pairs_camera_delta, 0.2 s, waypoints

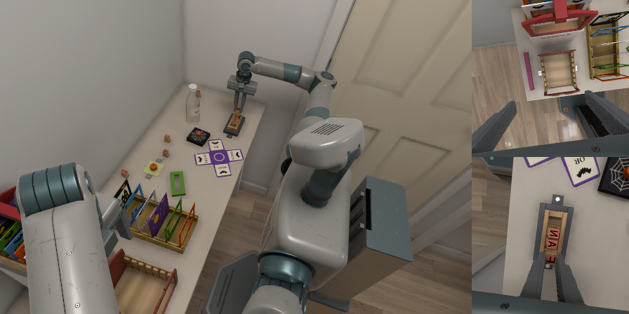R 13 -234 1387, -12 64 76, -95 -30 11, 18. L -251 212 551, -11 64 76, 29 -71 64, 128. Base. Camera 989, 11 -64 -76

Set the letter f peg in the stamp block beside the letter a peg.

R: position x=+0 y=+5 z=+5 grip=-18 | L: position x=+0 y=+0 z=+0 rotation rx=+0.1 ry=+0.0 rz=+0.0 | base forward=+0 left=+0 turn_left=+0.0
